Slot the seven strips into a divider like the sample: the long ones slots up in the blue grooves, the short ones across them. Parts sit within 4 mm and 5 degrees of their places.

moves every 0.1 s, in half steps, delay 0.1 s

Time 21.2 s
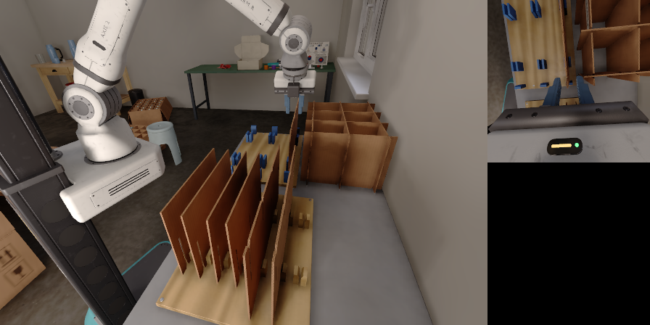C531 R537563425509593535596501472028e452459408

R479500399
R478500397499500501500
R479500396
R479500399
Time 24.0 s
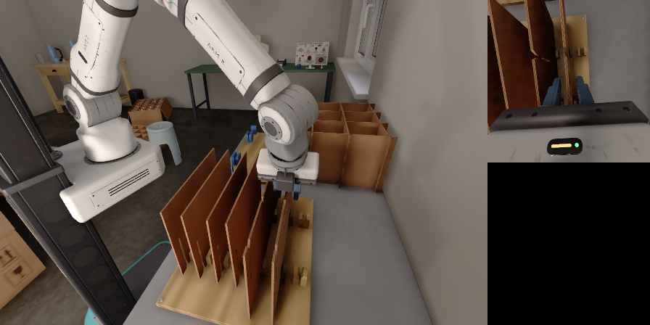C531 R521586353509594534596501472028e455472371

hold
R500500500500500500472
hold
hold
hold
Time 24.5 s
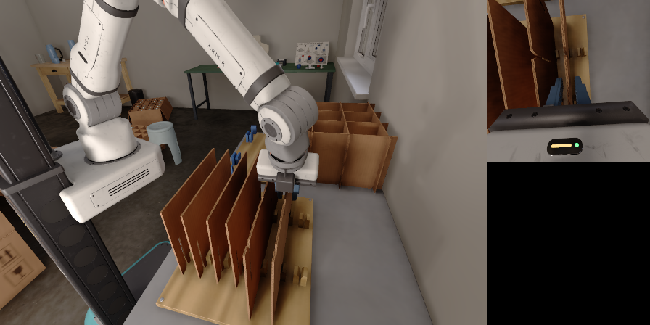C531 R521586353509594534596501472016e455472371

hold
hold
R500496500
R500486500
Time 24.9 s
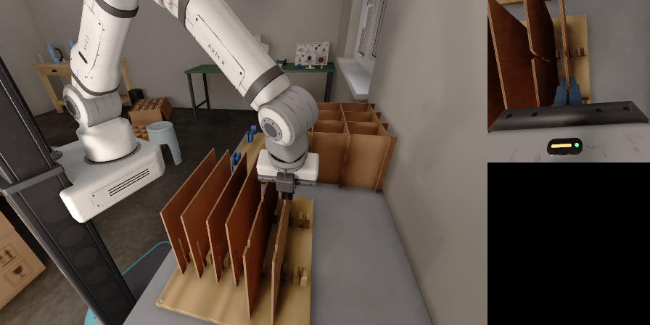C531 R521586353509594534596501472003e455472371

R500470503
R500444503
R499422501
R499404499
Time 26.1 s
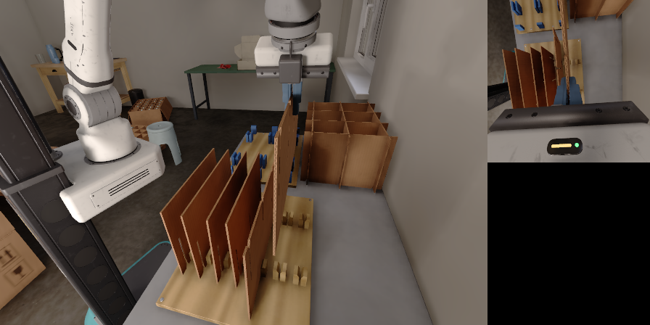C531 R522536358509594534596501472003e440456384

R516468590
R510488601
R500496605
R491500604
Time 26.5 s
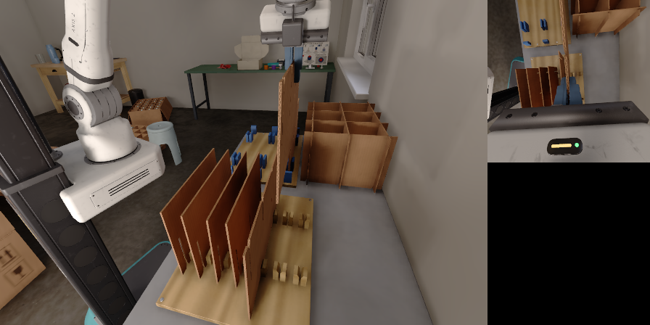C531 R525527376508594534596501472003e436452392

R488500604
R487500603
R487498603
R487498603
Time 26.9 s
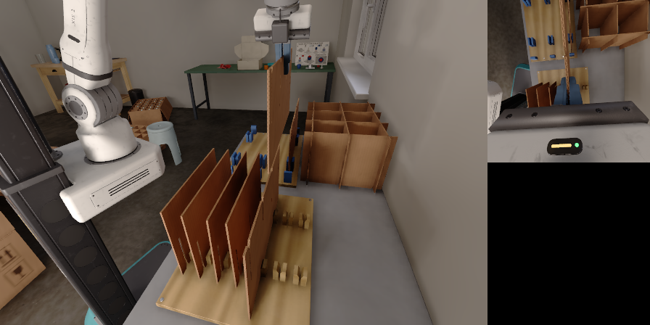C531 R523527399508594533596501472003e431448401

R488500604
R488500604
R487498603
R487498603
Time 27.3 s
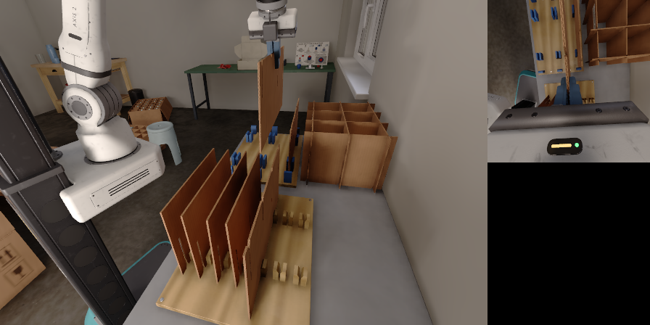C531 R521527422508594533596501472003e426446408

R487498603
R488500604
R488500604
R494498605
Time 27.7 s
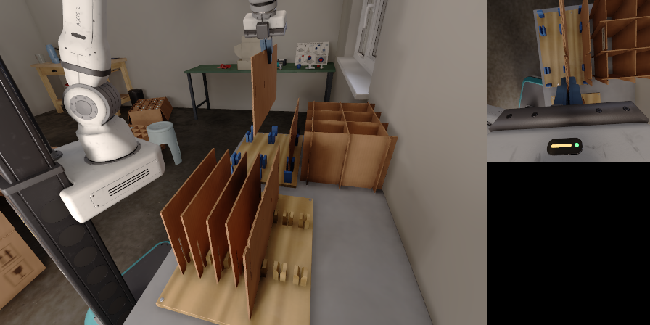C531 R518527445508594533596501472003e424445415

R503502602
R513520595
R519544584
R516570564
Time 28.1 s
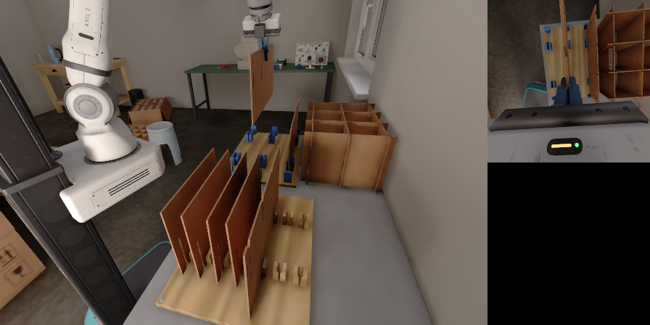C531 R518529467508594533596501472003e428447421

R513588546
R509598527
R507600516
R504598507
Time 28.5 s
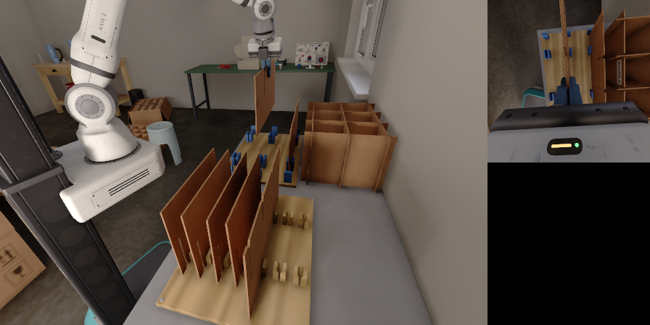C531 R522547478508594533596501472003e438452428

R501590501
R499568499
R499540499
R499516499
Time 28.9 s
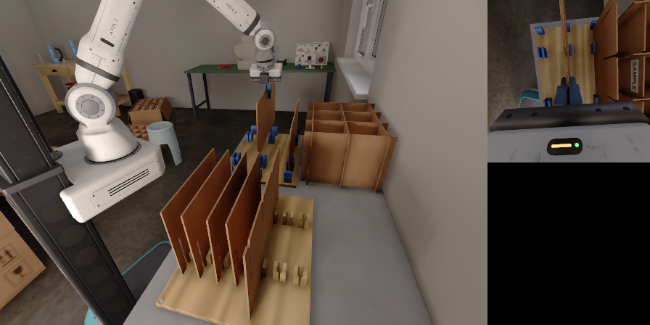C531 R522566479508594533596501472003e446457432

hold
R501500499
hold
hold
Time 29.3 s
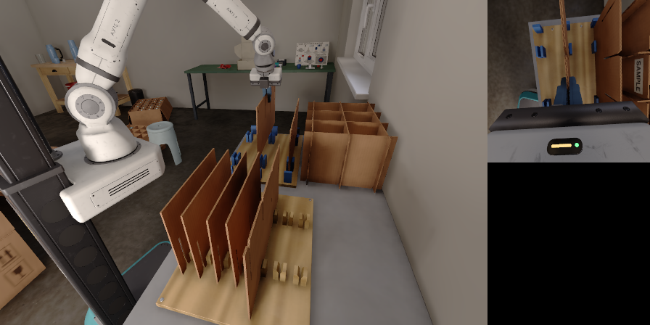C531 R522569479508594533596501472003e447458432

hold
R500508500
R500518500
R500526500
R500528500
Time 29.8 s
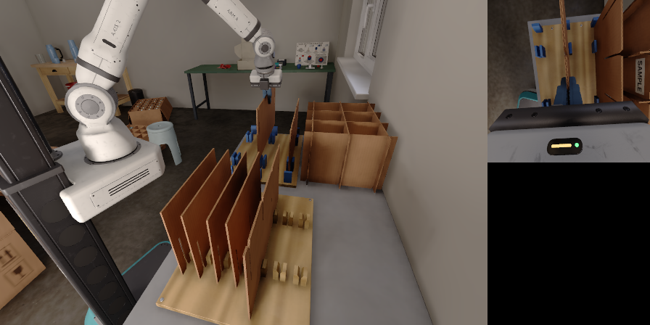C531 R522571479508594533596501472003e448459432

R499528499
R499528499
R500528500
R500528500
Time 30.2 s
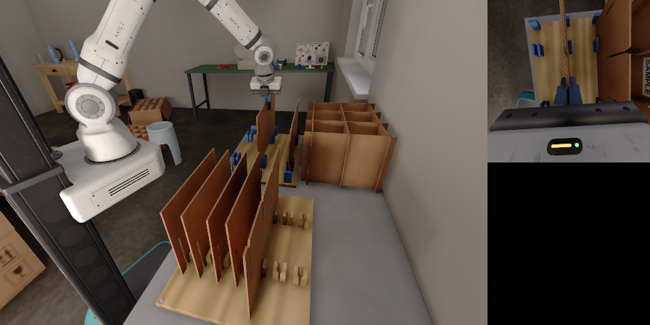C531 R522577479508594533596501472003e451461433

R500532500
R500534500
R500528500
R499520499
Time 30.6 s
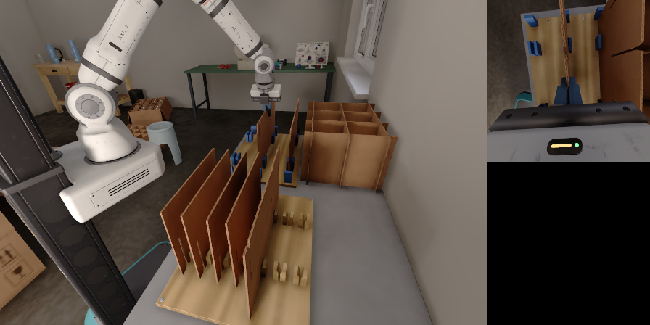C531 R522584479508594533596501472003e454464435

R500510500
hold
hold
hold
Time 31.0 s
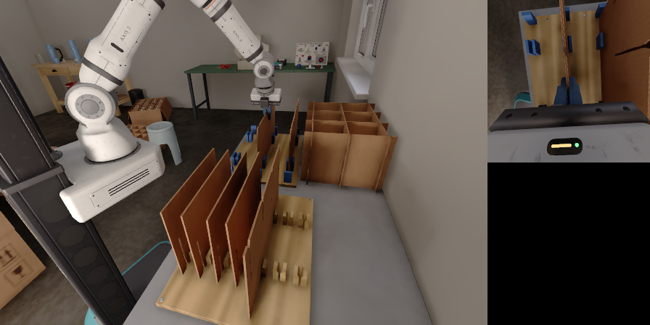C531 R522587479508594533596501473003e455465435

R500502500500500500525
hold
hold
hold
R499498499
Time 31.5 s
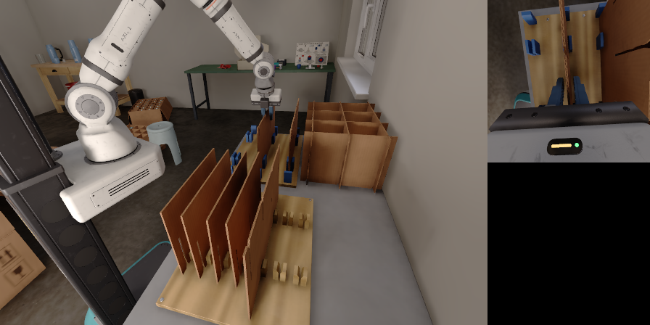C531 R522587479508594533596501473022e455466435

hold
R500490500
R500476500
R500452500
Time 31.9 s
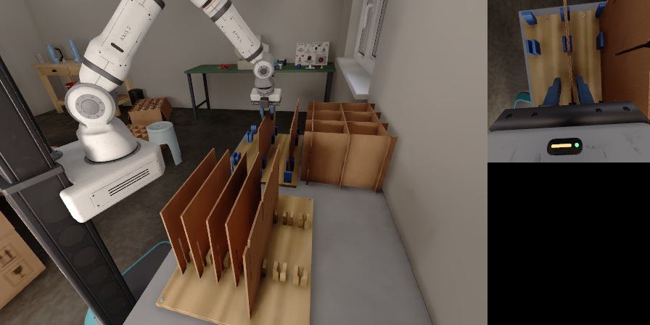C531 R522586479508594533596501473028e455465435

R499424499
R495414483
R487420454
R482440426
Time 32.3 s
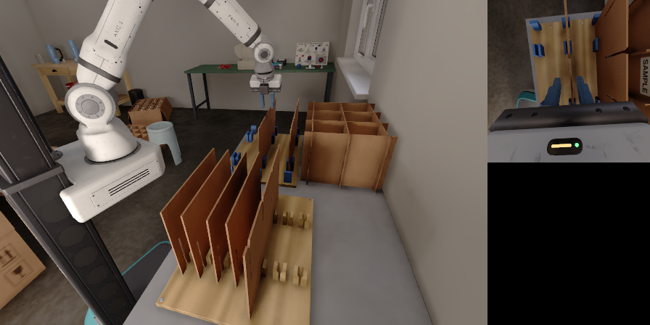C531 R521572478509594533596501472028e448459432

R482466407
R483488398
R490498394
R493500394497500500500
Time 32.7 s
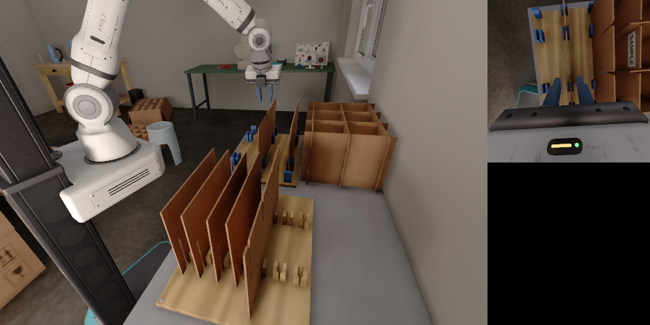C531 R517563459509594534596501472028e440452422

R496502394
R499500394
R498502392
R496502394499500501500
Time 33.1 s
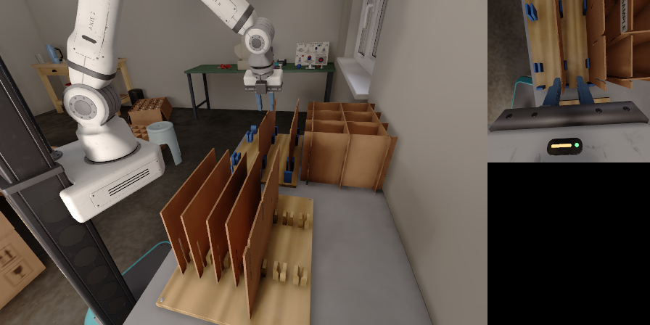C531 R516563436509594533596501472028e438450413

R496500394
R498500392
R498500392497500500500
R497500395
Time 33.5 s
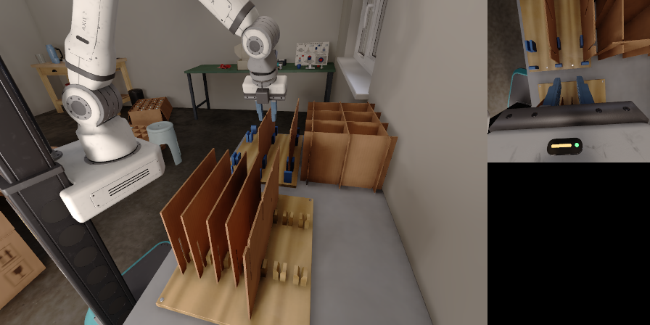C531 R515563412508594533596501472028e438451404

R497500395
R496500394
R496502394499500501500
R495502395
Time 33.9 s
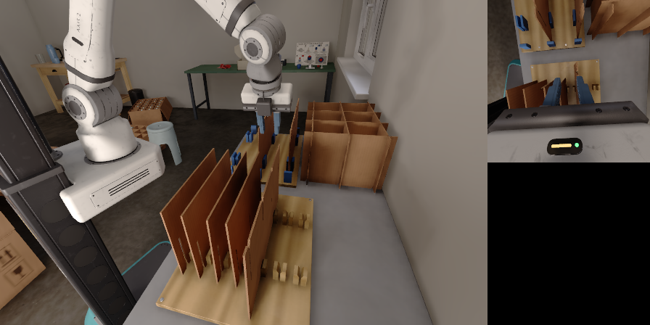C531 R514563389508594533596501472028e439452395

R492504395
R485512399497500500500
R482524407
R484530430
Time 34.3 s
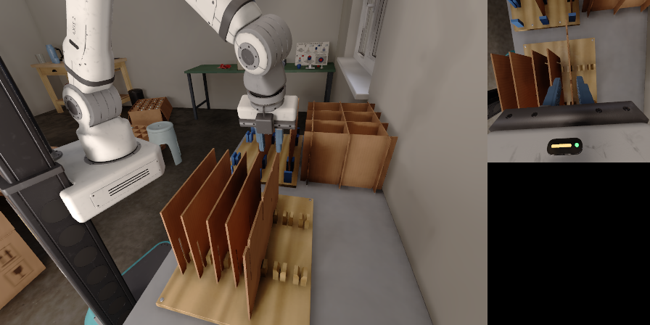C531 R512564366508594533596501472028e441456384

R490530460
R495522483
hold
hold
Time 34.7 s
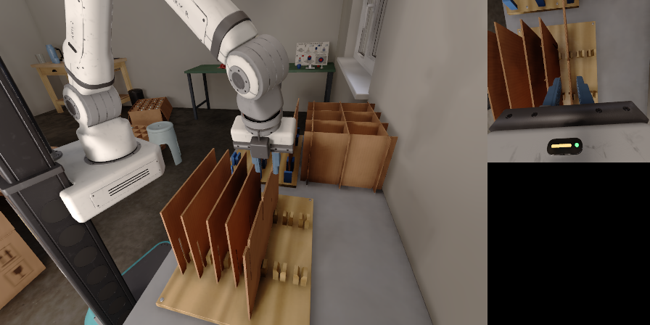C531 R510570356508594532596501472028e443459378

hold
R500508500
R500518500
R501534501
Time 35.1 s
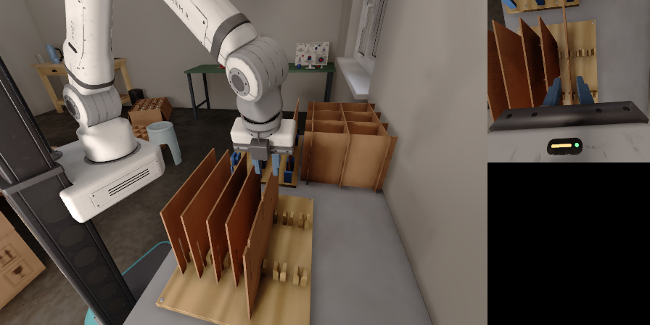C531 R510571355508594532596501472028e443459378

R503548500
R501552499
R500548500
R499536501
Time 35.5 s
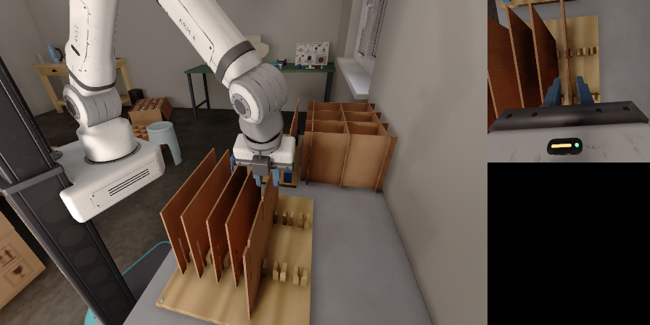C531 R510581355508594532596501472028e447463375

R500524500
R500510500
hold
hold
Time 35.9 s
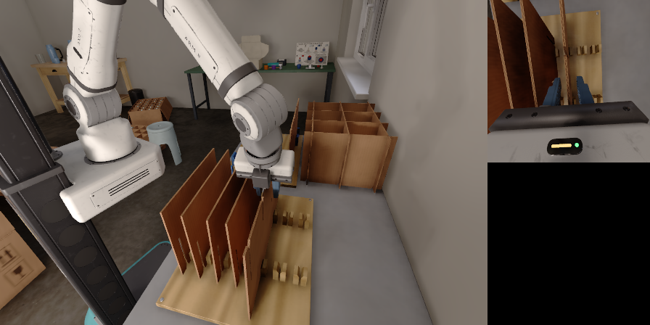C531 R510586355508594532596501472028e449466374

R500500500499500501472
hold
hold
hold
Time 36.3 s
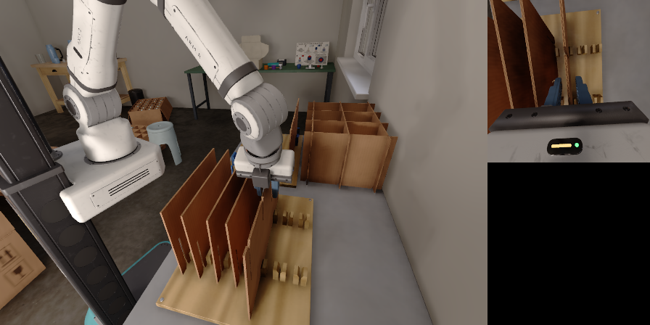C531 R510586356508595531596501472020e449466374

hold
hold
R500492500
R500478503501500499500
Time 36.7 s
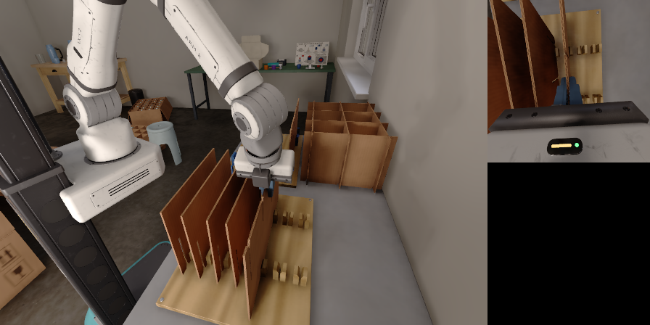C531 R510586356508595531596501472003e449466374

R500454503
R499428501
R500408500
R500398500
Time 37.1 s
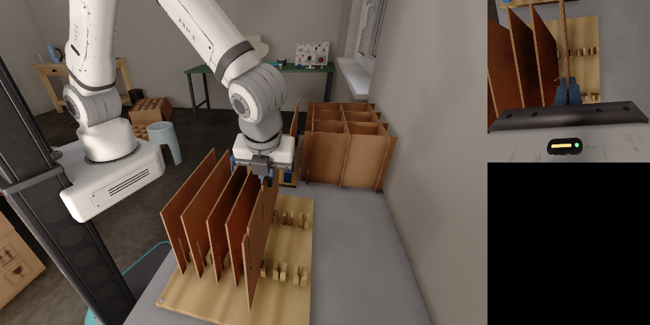C531 R510577356508594532596501472003e445461377

R499394501
R498392504
R501392510
R505394520
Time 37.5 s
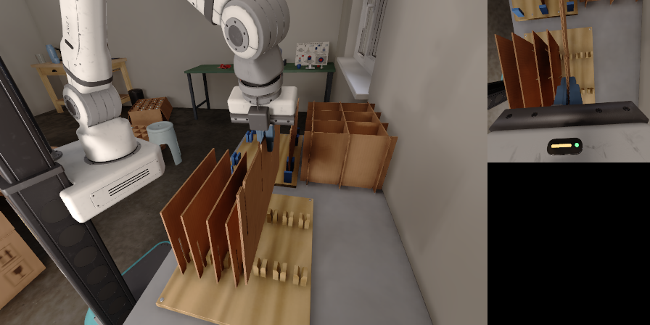C531 R510554356508594532596501472003e436454383

R510402534
R514410550
R515432571
R511462591
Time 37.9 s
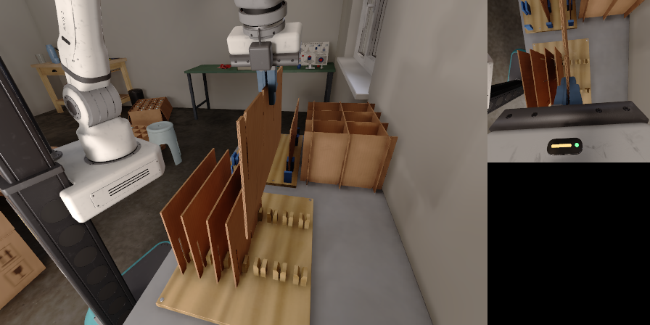C531 R512532363508595532596501472003e430449390

R503486602
R488496604
R477498604
R471498604
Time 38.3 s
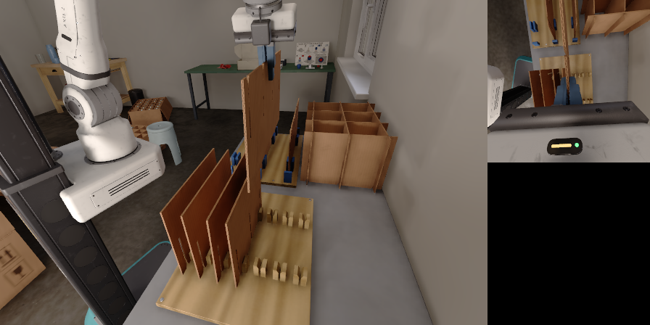C531 R512527384508595531596501472003e424446399

R471500604
R471500604
R470498602
R470498602
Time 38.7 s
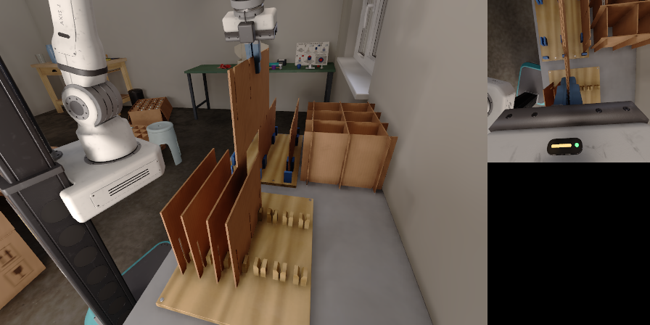C531 R506527407508595531596501472003e414442406

R470498602
R471500604
R470500605
R469498604
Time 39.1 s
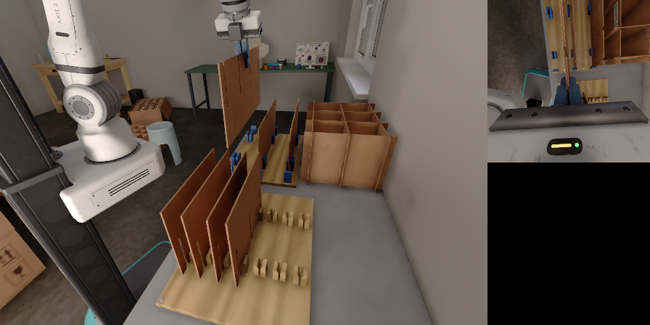C531 R500527430508595531596501472003e407441411

R470498602
R471498604
R476500605501500501500
R483498607
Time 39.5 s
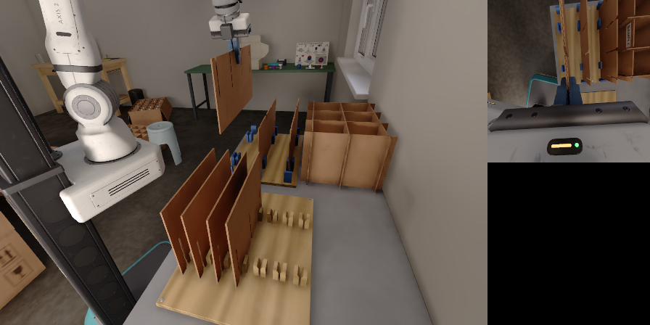C531 R493527453508595530596501472003e403440413

R496508603
R510526598
R517550583
R518576563
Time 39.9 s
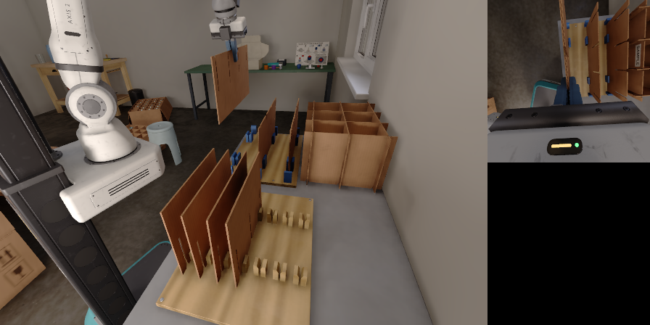C531 R492529475508595530596501472003e409441418

R514594541
R511604526
R507604516
R504600507
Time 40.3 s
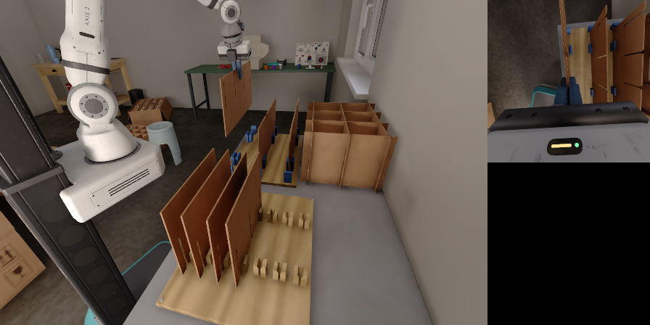C531 R494549486507595531596501472003e421445427

R503584500
R501558499
R500530497
R499510499
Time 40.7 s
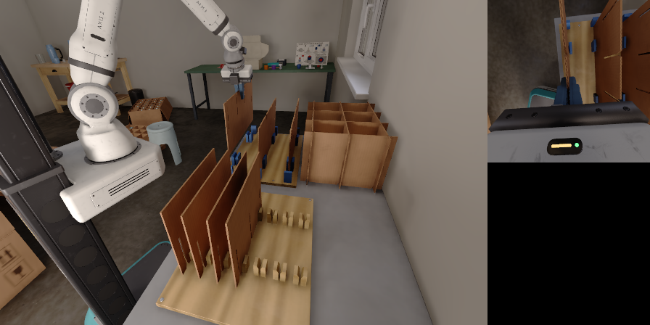C531 R495567487508595531596501472003e430450433

hold
hold
R500508500
R501518499
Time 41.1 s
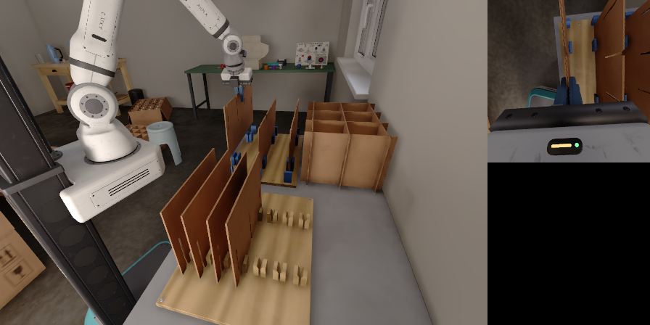C531 R495568487508595531596501472003e431450433

R501526499
R499530499
R499528499
R500526500
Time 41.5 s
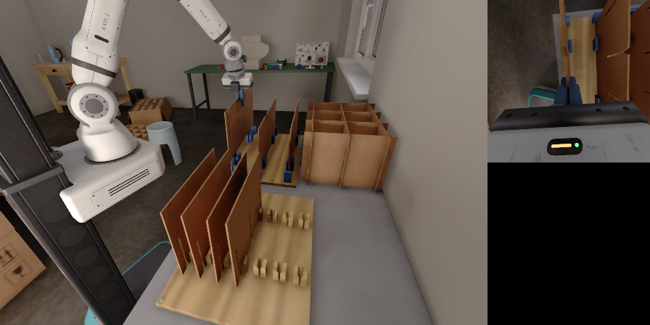C531 R495574486508595531596501472003e434452435

R501526501
R500530500
R500534500
R500536500
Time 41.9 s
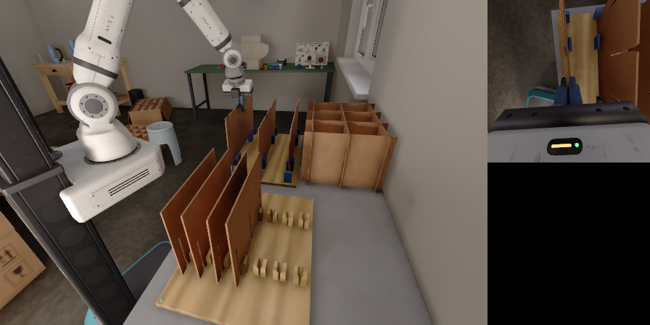C531 R495580486508595531596501472003e437454437

R500530500
R500522500
R500510500
hold
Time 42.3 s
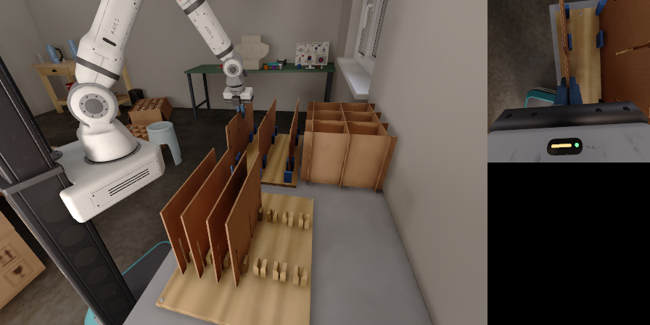C531 R495586486508595531596501472003e441457439

hold
R500500500500500500500
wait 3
R500500500500500500525
hold
hold
